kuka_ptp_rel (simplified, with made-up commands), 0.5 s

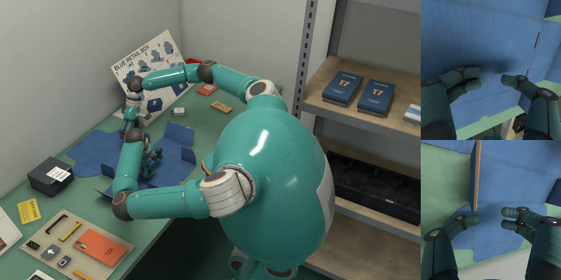R joints 82 57 -66 68 -78 70 113, 608 -225 39, 7 36 -93, -2 93 35, 32, tips 0 -25 130, 12 24 131, -12 24 130. L joints 79 21 -60 85 -108 76 -28, 446 -118 13, -6 -38 -92, -18 -90 39, 31, tips 0 25 130, 12 -23 131, -12 -23 130. Torso joints 444. Base. Camera -188 1023 1201, 26 -73 -63, -95 -33 -1

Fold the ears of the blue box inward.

R: PTP_REL {A1 -0.72, A2 2.15, A3 -0.03, A4 5.17, A5 -0.46, A6 -0.82, A7 2.52}
L: GRIP(34.1)
L: SET_index({index_x 0.0, index_y -2.1, index_z 0.7})
L: SET_middle({middle_x 0.0, middle_y -1.0, middle_z 0.6})
